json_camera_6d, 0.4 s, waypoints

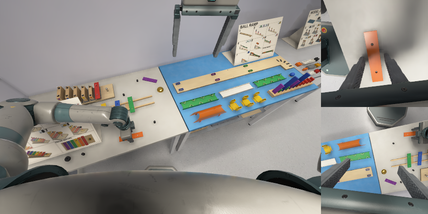R 118 -186 433, 0 52 85, -100 -2 1, 128. L -178 174 766, 0 53 85, -24 -83 51, 52. Base. Head 1 58. Camera 1540, 0 -52 -85
{"right": {"position": [0.118, -0.186, 0.433], "rotation": [-0.022, 0.852, -0.522, -1.000, -0.019, 0.011], "gripper": 0.128}, "left": {"position": [-0.178, 0.174, 0.766], "rotation": [-0.971, 0.201, -0.127, -0.237, -0.827, 0.510], "gripper": 0.052}, "base": [0.000, 0.000, 0.000], "head": [0.021, 1.019]}

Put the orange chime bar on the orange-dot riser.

{"right": {"position": [0.118, -0.186, 0.433], "rotation": [-0.022, 0.853, -0.522, -1.000, -0.019, 0.011], "gripper": 0.128}, "left": {"position": [-0.178, 0.174, 0.767], "rotation": [-0.971, 0.201, -0.126, -0.237, -0.827, 0.509], "gripper": 0.031}, "base": [0.000, 0.000, 0.000], "head": [0.021, 1.019]}
